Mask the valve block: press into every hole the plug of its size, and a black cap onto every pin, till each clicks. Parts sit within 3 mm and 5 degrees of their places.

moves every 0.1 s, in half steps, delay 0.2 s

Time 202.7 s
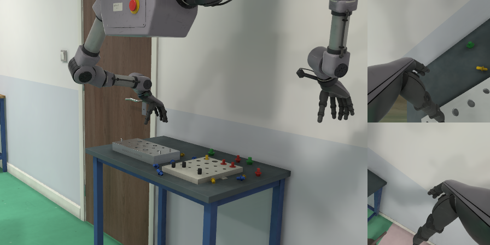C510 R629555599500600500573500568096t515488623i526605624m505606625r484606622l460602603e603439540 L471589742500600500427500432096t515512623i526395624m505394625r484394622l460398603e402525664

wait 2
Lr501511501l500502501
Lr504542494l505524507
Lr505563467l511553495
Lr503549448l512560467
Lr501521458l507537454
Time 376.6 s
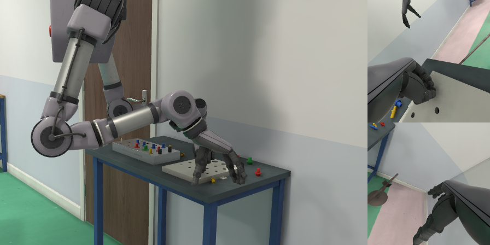C510 R528584509505598482595501530096t515488623i526605624m505606625r484606622l460602603e426555495 L522615635502600492478508597007t515466624i521443625m505443625r489460564l473462557e444560636

L503448501l500500498
L500440500r500500497l500500498
L500446500t502481493i499510496m500510495l500499498
L500462500t503479492i499512496m500512494r500499497l500499498
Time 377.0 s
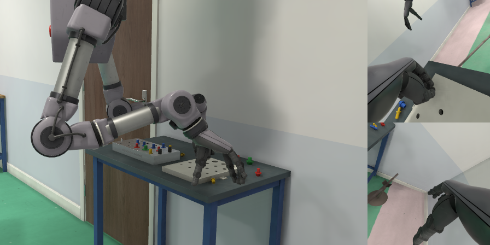C510 R528584509505598482595501530096t515488623i526605624m505606625r484606622l460602603e426555495 L522607635502600492478508597006t515465624i521443625m505443625r489460561l473462555e444560636

L500480500t503476490i499513495m500513493l500499498
Lt502483494i499510497m500509496r500499498l500499498
Lr500499498
Lt502482494r500499499l500499499
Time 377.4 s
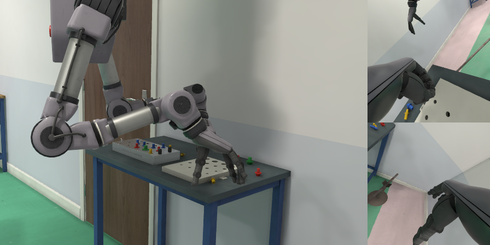C510 R528584509505598482595501530096t515488623i526605624m505606625r484606622l460602603e426555495 L522600635502600492478508597006t515465624i521444625m505444625r488459557l473461552e444560637

Lr500498499 B500501501
B500507507
B499517520
B498530536
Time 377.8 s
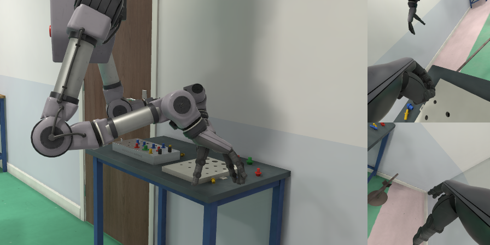C510 R528584509505598482595501531096t515488623i526605624m505606625r484606622l460602603e426555495 L522600635502600492477508597006t515465624i521444625m505444625r488457556l472460551e443560638

B497542550
B497552561
B496558570
B495561574
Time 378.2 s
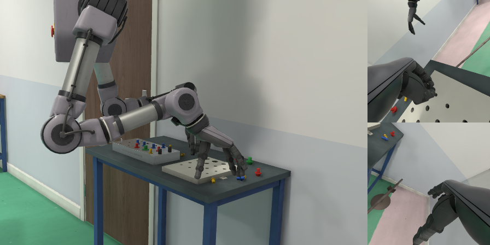C510 R530584533507598482591501541096t515488623i526605624m505606625r484606622l460602603e432555511 L510600658503600492467508594006t515465624i521444625m505444625r488457555l472460551e429560654

L499500498 B494563577
B495562575
B495559571
B496552562
